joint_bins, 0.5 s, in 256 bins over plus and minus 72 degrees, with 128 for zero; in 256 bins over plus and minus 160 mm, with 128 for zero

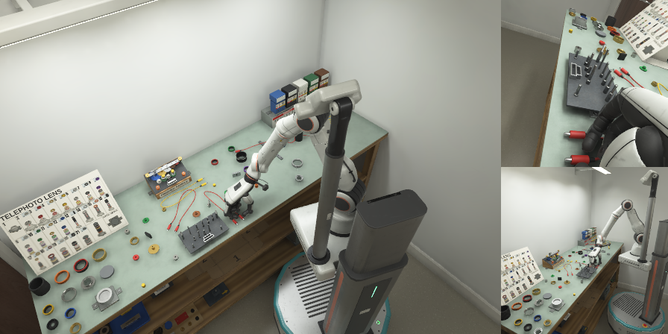R joints -40 22 130 66 42 -124, 285 394 821, -23 1 -97, 1 100 0, 7, tips 24 46 154, 26 87 157, 9 62 105, -14 57 94, -30 56 84. Torso joints 513. Base. Camera -634 519 2110, 68 -15 -72, -28 -96 -7

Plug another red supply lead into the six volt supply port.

128 129 128 129 128 126 12 128 128 128 127 128 128 128 128 128 128 128 128 128 128 128 128 128 128 128
